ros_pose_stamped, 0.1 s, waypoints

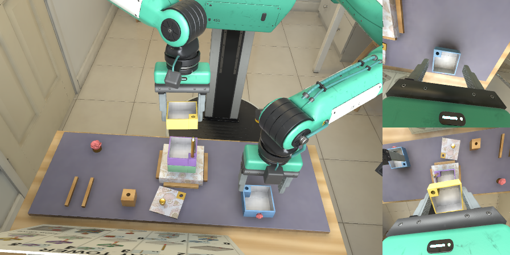R 598 -142 950, 14 2 -99, 10 -99 0, 69. L 695 52 838, 0 0 -100, -5 100 0, 82. Base. Camera 1078 -93 1432, -68 -4 -74, -9 100 3
right_pose: {position: {x: 0.5983, y: -0.1418, z: 0.9501}, orientation: {x: -0.996, y: -0.052, z: -0.072, w: 0.005}}
right_gripper: {position: 0.0689}
left_pose: {position: {x: 0.6951, y: 0.0516, z: 0.8382}, orientation: {x: -0.024, y: 1.000, z: -0.002, w: 0.002}}
left_gripper: {position: 0.0815}
base: {forward: 0.0000, left: 0.0000, turn_left: 0.000}

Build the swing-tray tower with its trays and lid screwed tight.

right_pose: {position: {x: 0.5973, y: -0.1372, z: 0.9495}, orientation: {x: -0.997, y: -0.026, z: -0.074, w: 0.003}}
right_gripper: {position: 0.0674}
left_pose: {position: {x: 0.6949, y: 0.0506, z: 0.8384}, orientation: {x: -0.022, y: 1.000, z: -0.002, w: 0.001}}
base: {forward: 0.0008, left: -0.0007, turn_left: 0.000}
